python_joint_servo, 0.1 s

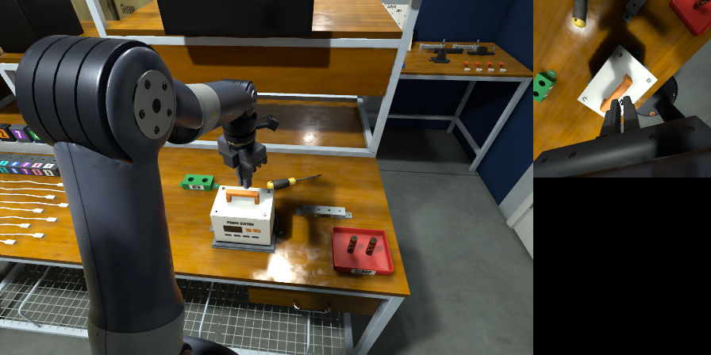R joints 7 27 85 0 69 -155, 493 -56 216, -2 0 -100, -53 -84 1, 8. Torso joints 575. Base. Camera -9 -187 710, 72 11 -68, 13 -99 -3
arm.servo_j([0.128, 0.476, 1.477, -0.005, 1.207, -2.703])
arm.gripper.move(0.008)
torso.move(0.575)
base.move(0.000, 0.000, 0.000)

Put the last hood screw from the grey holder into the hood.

arm.servo_j([0.026, 0.412, 1.574, 0.001, 1.170, -2.778])
arm.gripper.move(0.000)
